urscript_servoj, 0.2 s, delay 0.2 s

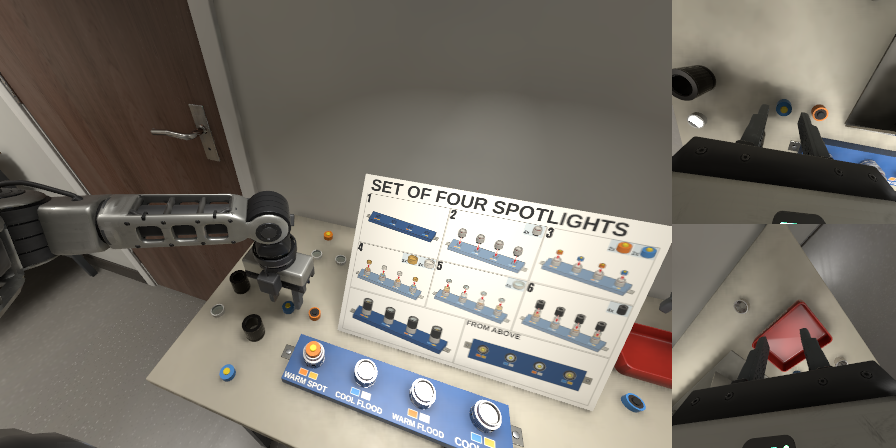R joints 84 60 -96 61 -87 78 -146, 500 -481 93, 1 0 -100, -53 -85 -1, 44. L joints 65 51 -86 113 70 -82 60, 380 197 42, 0 0 -100, -6 -100 0, 42. Torso joints 427. Base. Camera 120 23 506, 71 20 -67, 27 -96 0
servoj([1.4605, 1.0416, -1.6789, 1.0718, -1.5193, 1.3604, -2.5498]) # right
rq_move(153) # right
servoj([1.1350, 0.8930, -1.4974, 1.9748, 1.2184, -1.4329, 1.0396]) # left
rq_move(158) # left
set_torso([0.427])
set_base([0.000, 0.000, 0.0000])

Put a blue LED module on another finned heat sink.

servoj([1.1038, 0.8812, -1.5113, 1.9477, 1.1851, -1.4015, 1.0330]) # left
set_base([0.000, 0.000, -0.0001])
